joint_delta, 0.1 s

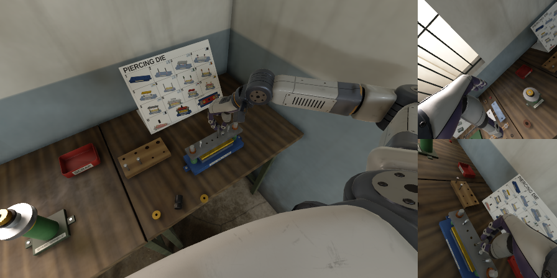R joints 57 69 -70 118 69 -50 10, 491 -236 1019, 0 -1 -100, 77 64 0, 4, tips 15 37 124, 24 55 125, 6 56 126, -10 43 57, -22 41 53. L joints -1 86 58 103 92 -110 11, 357 514 1380, 0 0 -100, -100 0 0, 96, tips 15 12 123, 21 -106 124, 4 -106 125, -13 -107 122, -28 -104 102. Torso joints 811. Base. Head -24 53. Camera 117 -30 1514, 55 -24 -80, -41 -91 0

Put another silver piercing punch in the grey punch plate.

R503489497498483485509496t500507498i500498499m499495498r500500500l500500500 B500500500
